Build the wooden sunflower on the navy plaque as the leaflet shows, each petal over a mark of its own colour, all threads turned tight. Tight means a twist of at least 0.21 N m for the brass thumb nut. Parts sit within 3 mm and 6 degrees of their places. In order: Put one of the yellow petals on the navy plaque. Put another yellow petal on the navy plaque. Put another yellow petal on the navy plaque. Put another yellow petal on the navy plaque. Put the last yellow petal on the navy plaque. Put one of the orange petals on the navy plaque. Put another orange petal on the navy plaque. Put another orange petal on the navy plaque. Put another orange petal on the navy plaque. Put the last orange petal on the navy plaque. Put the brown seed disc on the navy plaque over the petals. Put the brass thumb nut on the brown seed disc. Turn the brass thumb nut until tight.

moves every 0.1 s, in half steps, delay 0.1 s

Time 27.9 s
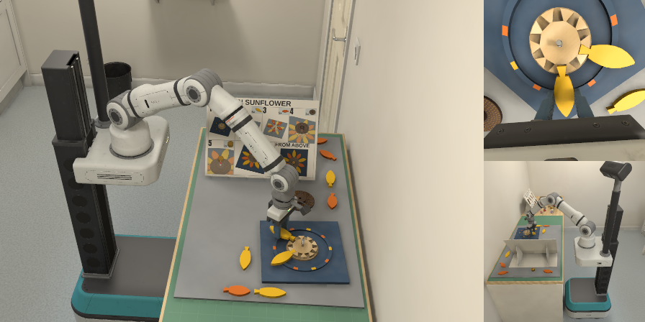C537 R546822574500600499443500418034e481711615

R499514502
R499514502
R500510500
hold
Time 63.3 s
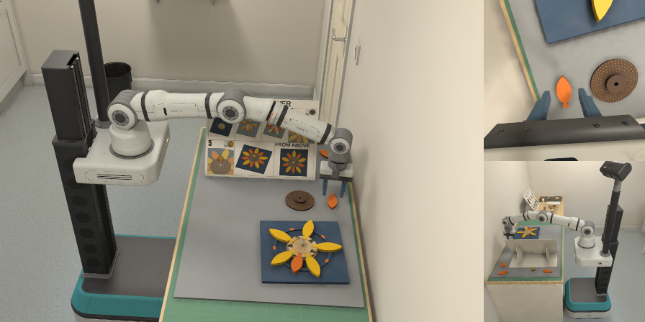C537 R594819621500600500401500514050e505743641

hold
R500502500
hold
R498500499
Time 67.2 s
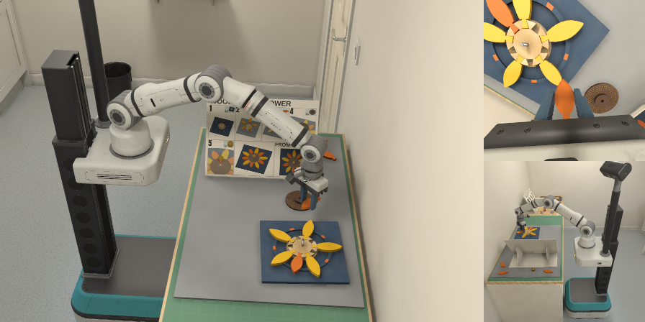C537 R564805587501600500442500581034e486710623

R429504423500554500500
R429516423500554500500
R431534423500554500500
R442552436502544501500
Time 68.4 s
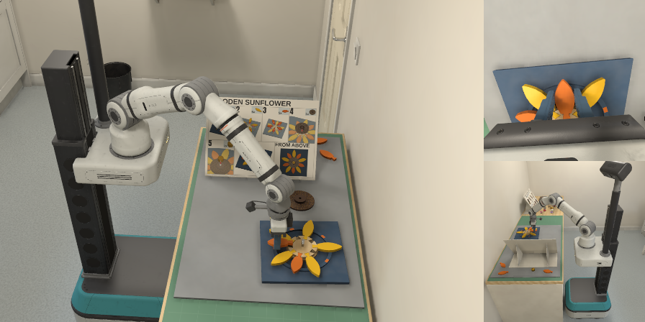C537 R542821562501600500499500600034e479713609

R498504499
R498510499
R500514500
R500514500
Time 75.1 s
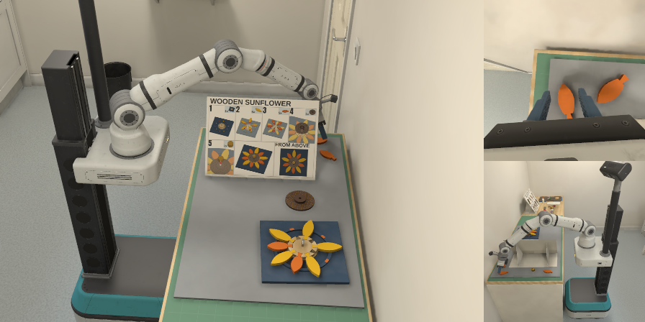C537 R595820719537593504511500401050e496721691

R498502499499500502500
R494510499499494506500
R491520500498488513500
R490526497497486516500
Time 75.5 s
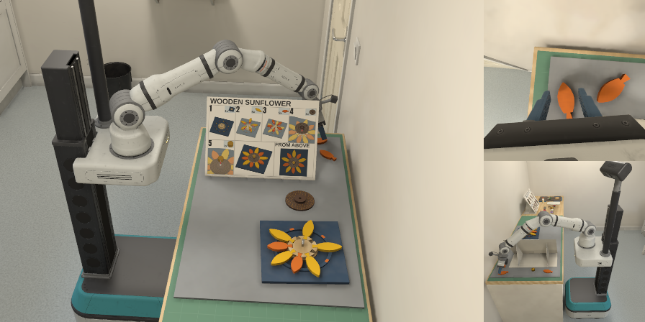C537 R594822719533594505515500401050e497723690

R488528496497486516500
R492528498499490511500
R496528500
R500518500500500500500
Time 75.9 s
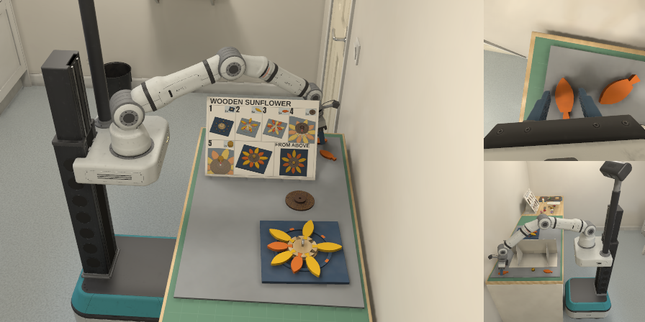C537 R592829718525597506522500402050e500729690

hold
hold
R500498500500500500476
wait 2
R497500501
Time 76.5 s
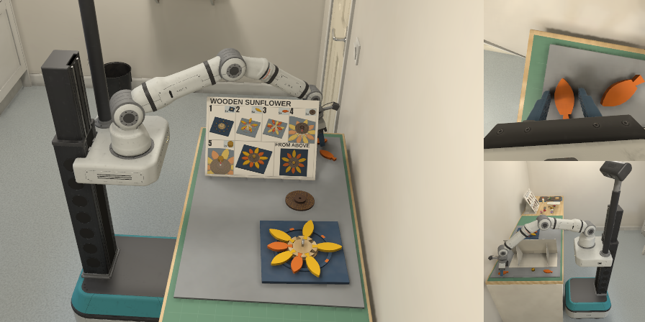C537 R592829718525597505522500402049e500729690

hold
hold
R500500500
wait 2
R500484500
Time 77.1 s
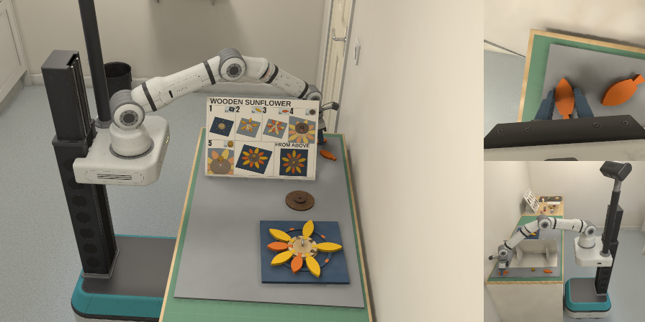C537 R592829718525597505522500402033e500729690

R500468500
R503460499
R509458500498500499500
R519438498496500498500
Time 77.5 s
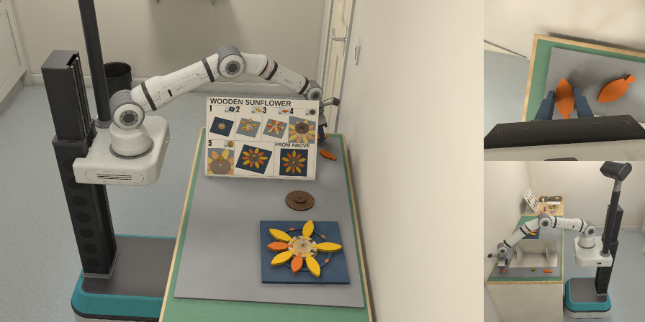C537 R593822718525597505522499402033e498725690

R524416496495502497500
R529402490493504496500
R531400482490504497500
R530400470490506497500
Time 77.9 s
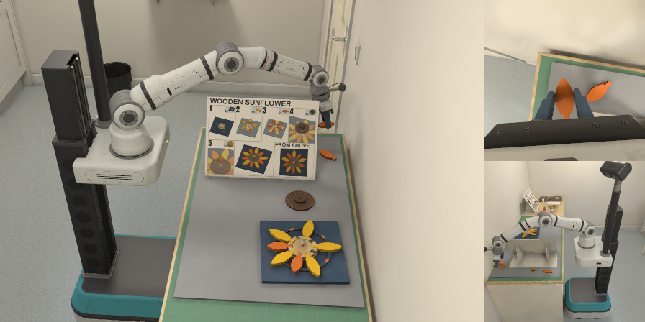C537 R599803716527596500520494402033e497723690

R528404460493508496500
R524412443493512496500
R518426427495514497500
R511444410496516496500
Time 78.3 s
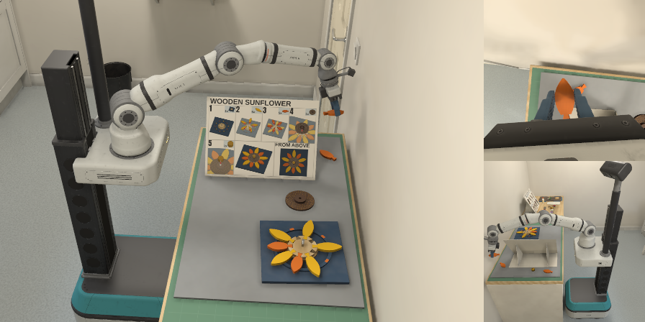C537 R604784705529595493511489401033e497720685

R505460400497518496500
R497478394499520497500
R493490392501520498500
R489498392502520496500
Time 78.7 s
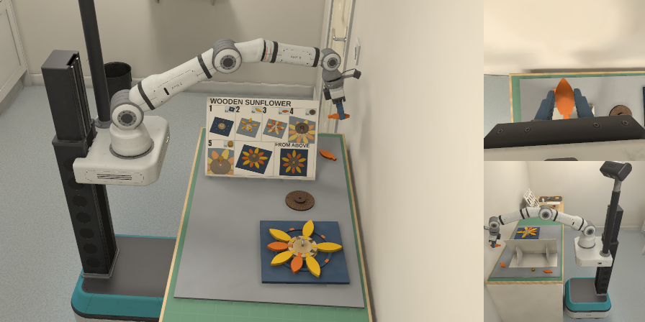C537 R604779683530595488497488401033e496713675

R486504393502520496500
R483512394501520498500
R483516394503522499500
R483522394504522497500
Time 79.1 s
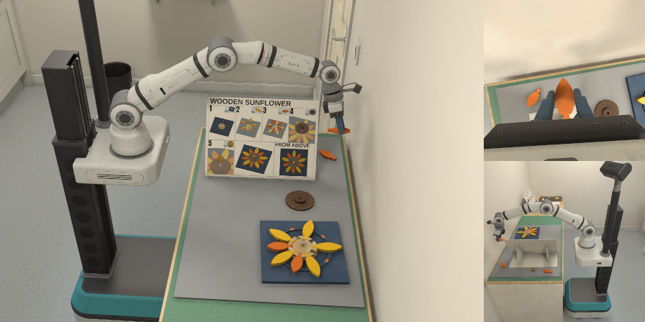C537 R602780663530594485484490402033e494708668

R481524395504522497500
R480526396504522497500
R479530398505524498500
R478534400505524498500
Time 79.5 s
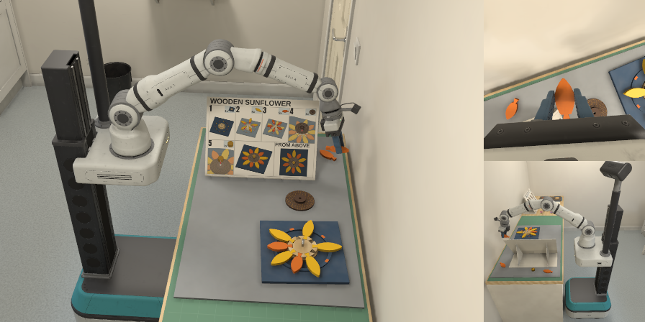C537 R598787638529594484466494406033e492706655

R477538402506522496500
R476538404507520495500
R474538403507520495500
R477536402507516495500
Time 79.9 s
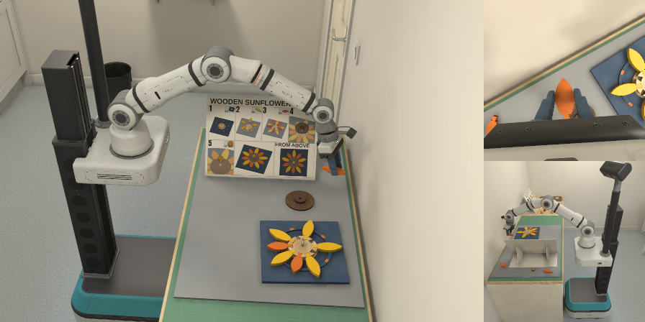C537 R593795617529594484452500412033e491707644

R478534400507512495500
R479530398504510496500
R478530400504508497500
R480530401503506499500
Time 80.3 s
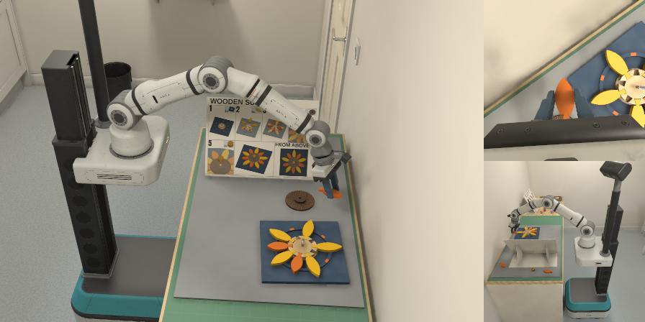C537 R589802596531594486445505416033e490711633

R479530398502504501500
R479530398501504503500
R479530398500502504500
R479532398498502508500
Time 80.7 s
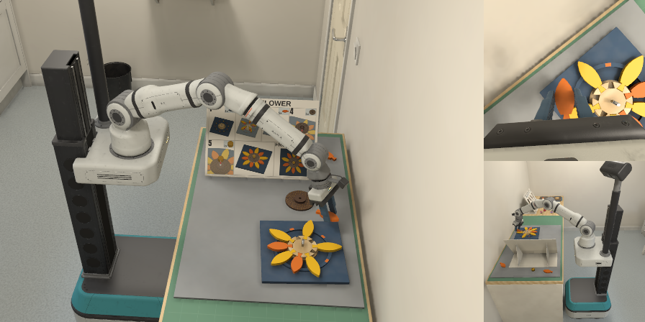C537 R585808574528595486443505418033e490720621

R481534399498502508500
R482534406498502508500
R484534419496500507500
R488530443497500505500
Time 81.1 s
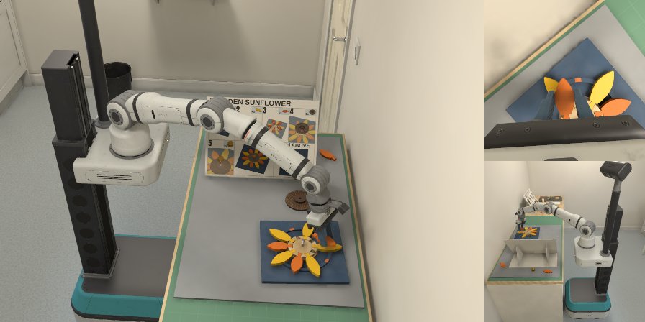C537 R581816554522596485442501418033e491737610

R494522468
R498512486
R500508496
R500506500
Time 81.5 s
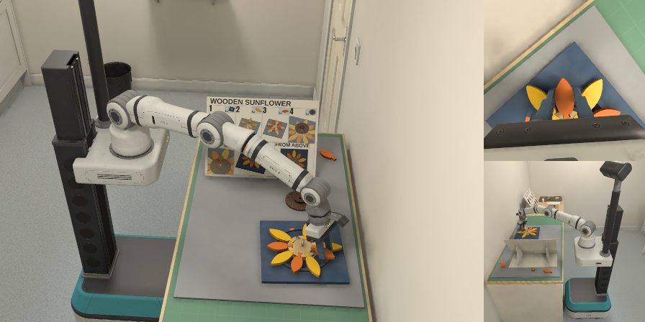C537 R580819550521596485442500418033e491744608

R500506500
hold
hold
hold
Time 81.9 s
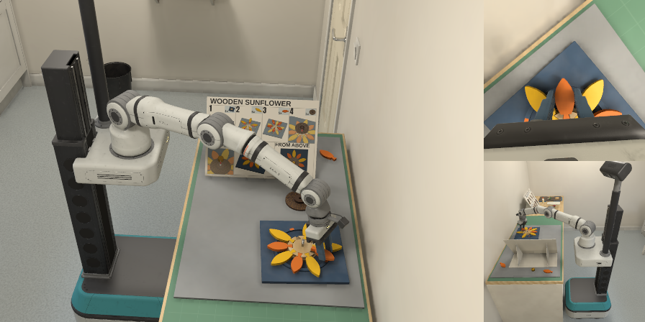C537 R580820550521596484442500418033e491745608

R499504502502498501500
R498508504
R497514501
R499512502
R500516500
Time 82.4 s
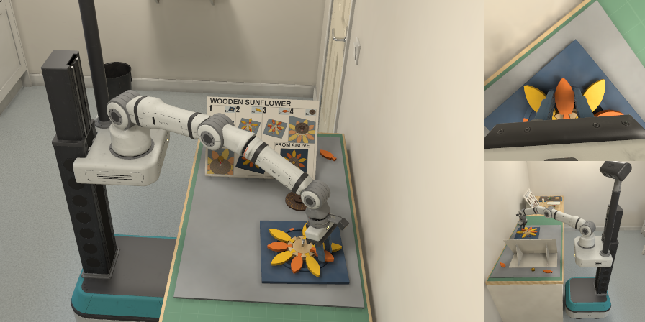C537 R580822550521597485443500418033e491746608

R500514500
R500510500
hold
hold
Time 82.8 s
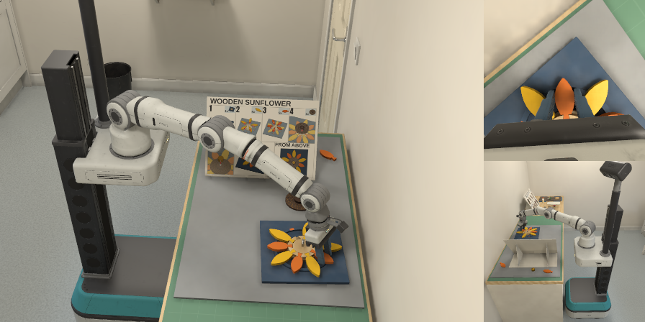C537 R580825550521597485443500418033e492748608

R500500500500500500510
R500500500500500500506
hold
hold
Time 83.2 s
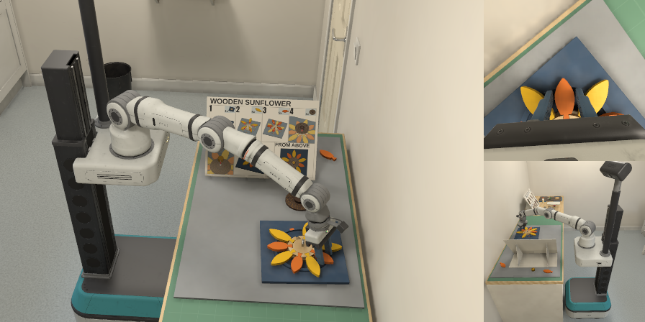C537 R580825550521597485443500418043e492748608

R498498499
R498490499
R500480500
R499472502
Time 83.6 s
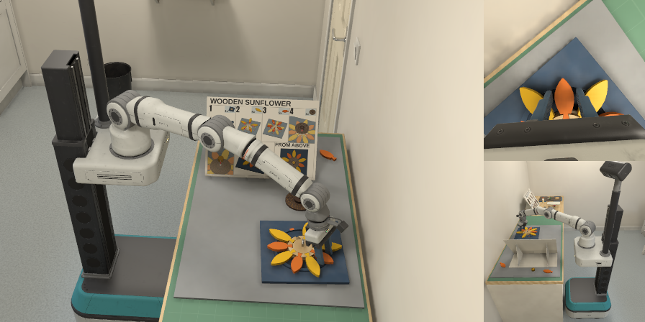C537 R580823550521597485443500418039e492747608

R499470502
R500472500
R500480500
hold
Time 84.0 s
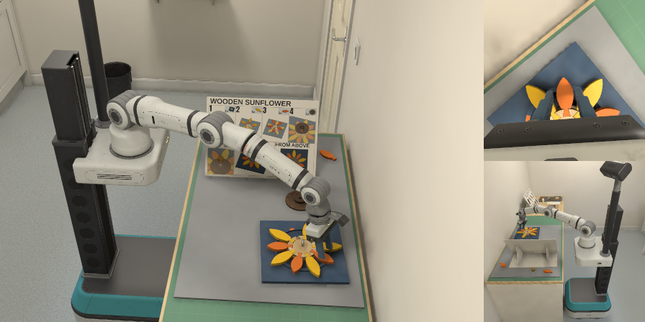C537 R580818550521597485443500418039e491743608

hold
hold
R497490514499492502511
R495478533496484504500
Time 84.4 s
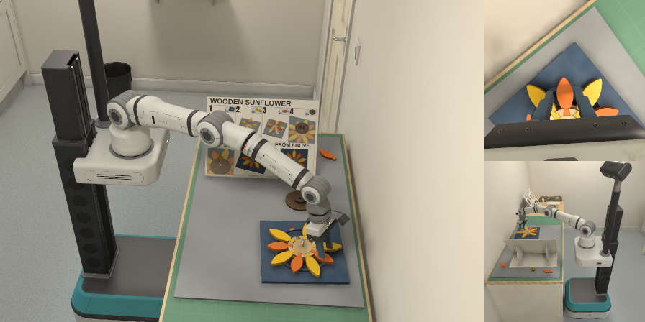C537 R580817550521597485443500418039e491743608

R493460559493472505500
R490450580492462507500
R489444590489458508500
R489444595489458508500
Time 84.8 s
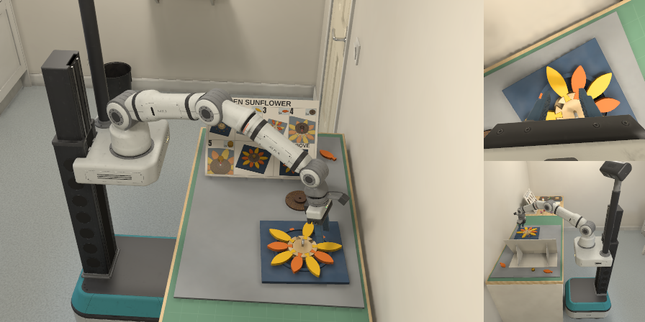C537 R578807566520597484467492406050e489721618

R489446595490456506500
R489448595490456506500
R488448597490456506500
R490450598489456504500
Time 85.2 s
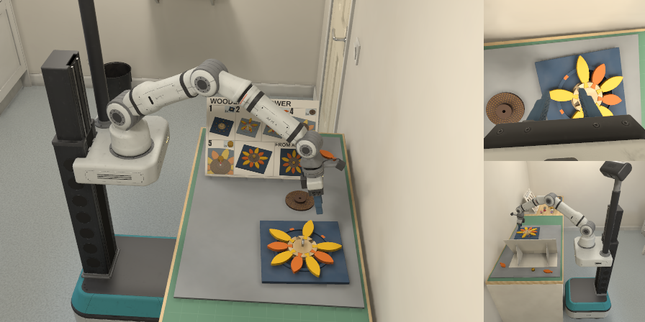C537 R575796587521596483499483401050e484704630

R491452596490456502500
R491452596489456504500
R492454598489456504500
R492454598487458503500
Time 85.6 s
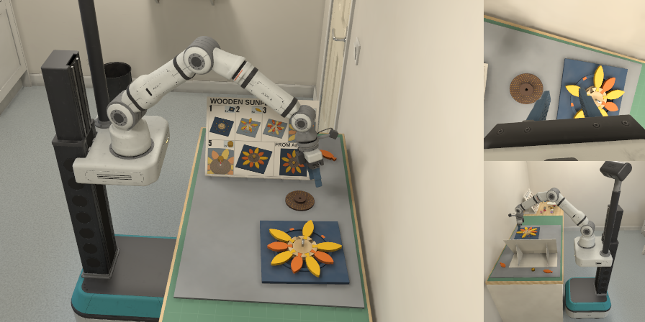C537 R573786607525595483531475408050e478692641

R493454597487458503500
R493454597487456503500
R494454598487456503500
R493454599487458505500
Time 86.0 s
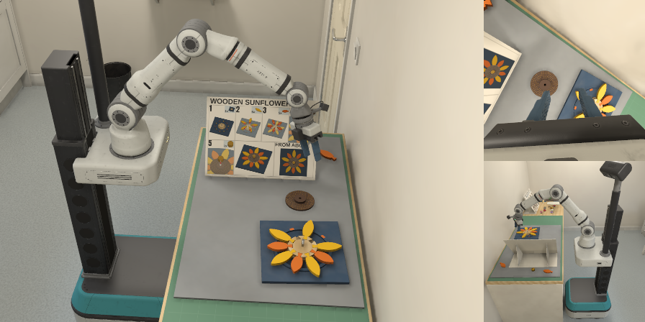C537 R572777628529594482558468425050e471683652

R496452598486458506500
R499452598487458509500
R500452596488460512500
R501450597487460513500
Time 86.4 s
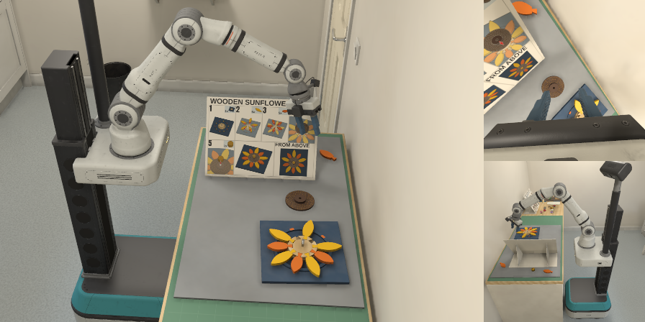C537 R571767649529594481579465450050e467679661

R504450596488460516500
R507452595487458518500
R509458596488458521500
R512462597488458521500
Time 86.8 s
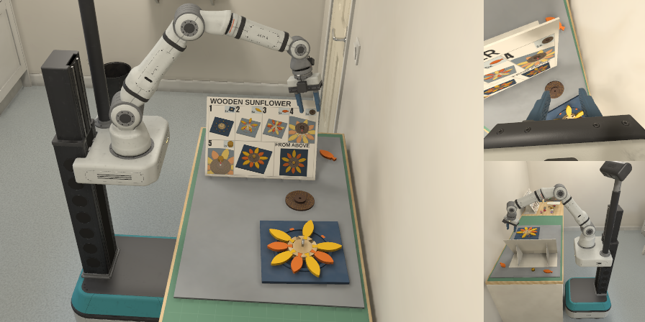C537 R572756669523595480594473480050e468681670

R518470600488458521500
R522480600487458518500
R524496601484458514500
R527508600484458510500
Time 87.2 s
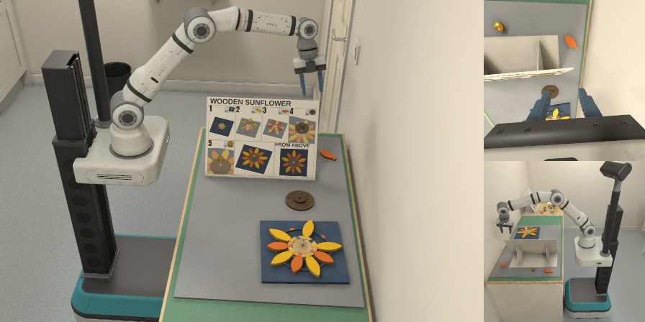C537 R576752690517595475598486512050e476689680

R528524596484458505500
R531540591483458503500
R532556580482458500500
R533568568483458498500
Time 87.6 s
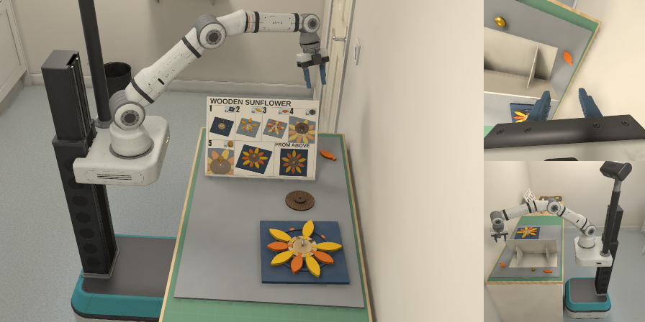C537 R581758708521593470591492540050e482698690

R532582547483460498500
R531594527485464499500
R528602503487468498500
R525602481489474499500
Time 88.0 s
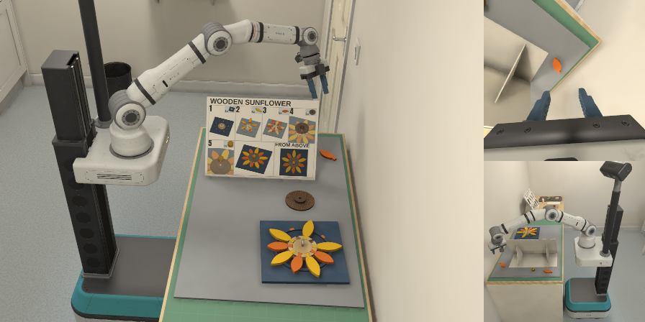C537 R589779716532588466575499566050e487709698

R519600462491478500500
R519598453495480502500
R515596447496484503500
R513592446496486503500
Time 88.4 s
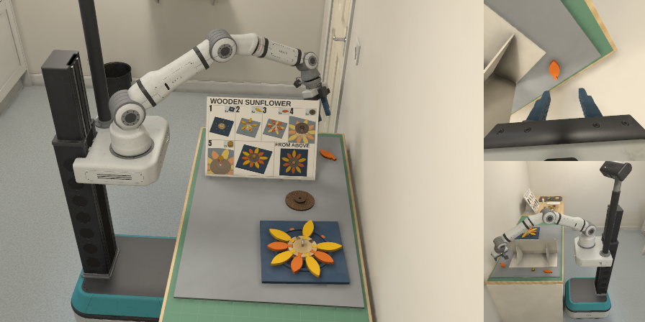C537 R592797709535587466565503576050e490714696

R510586447496488503500
R509576451497490501500
R504556464
R503536481500498500500
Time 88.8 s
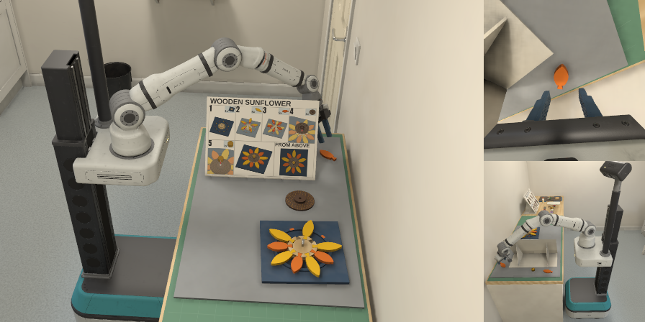C537 R595816697537587467559506581050e496721691

R502520492
R500514496
R498508499
hold
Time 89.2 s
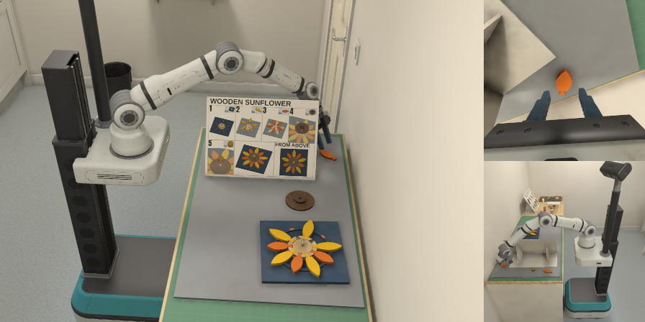C537 R595820696537587467559506581050e497723691

hold
hold
R500520500
R500538500499500502500
R501544498
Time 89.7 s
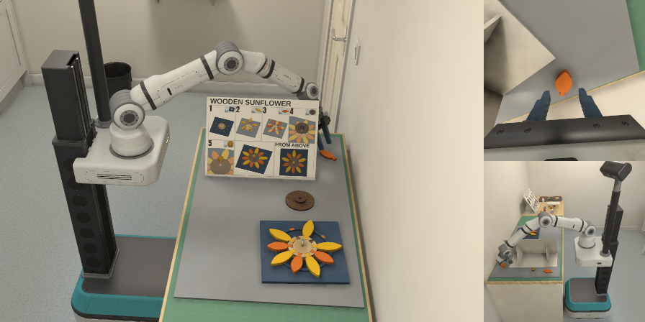C537 R595823696536587467559506581050e498726691

R500532500
R500516500
hold
R500500500
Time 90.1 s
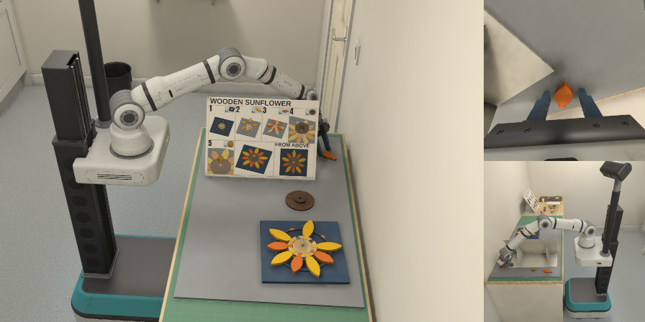C537 R595828696536587467559507581050e499729691

R498500499502500501475
hold
R500500500500500500500
hold
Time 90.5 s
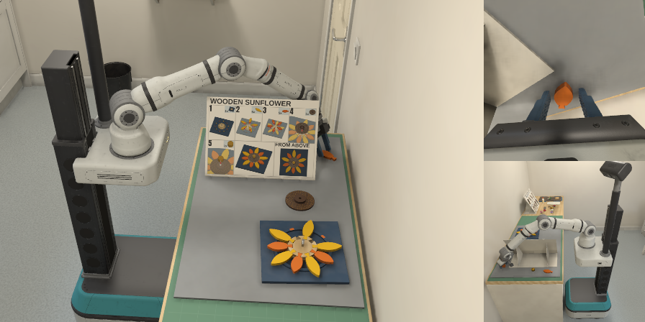C537 R595828696536588467559506581043e499728691

hold
hold
hold
hold
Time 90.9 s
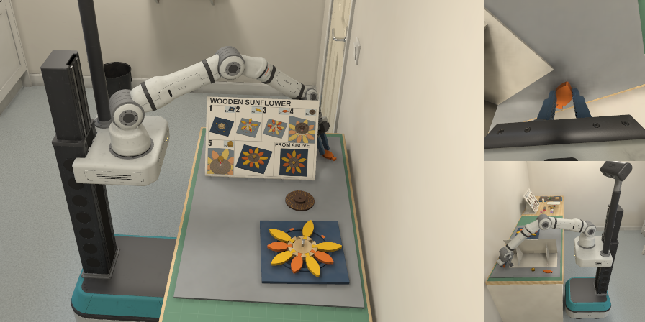C537 R595827697536587467559506581028e499728691

R499494497
R501478498
R502468501499500497500
R503462508
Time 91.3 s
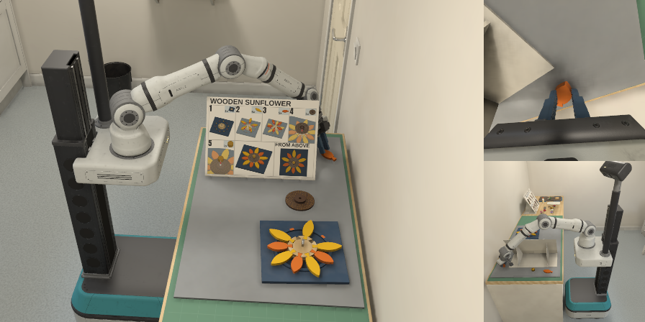C537 R595825697536587467559507581025e498727691

R500474509499500497500
R500488504498500499500
hold
R500500500
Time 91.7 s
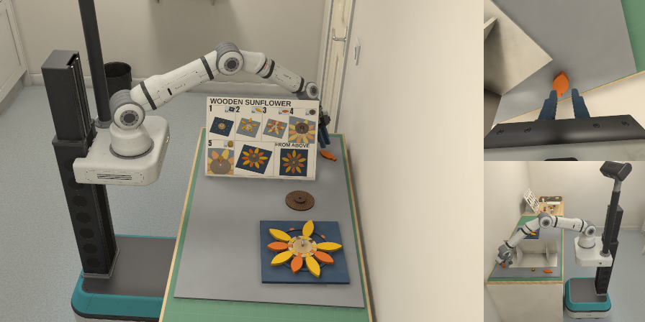C537 R596820698537586466559506581025e497724692

R501496498500502500525
R500488496503508499500
R502484492505514498500
R504492487506522496500
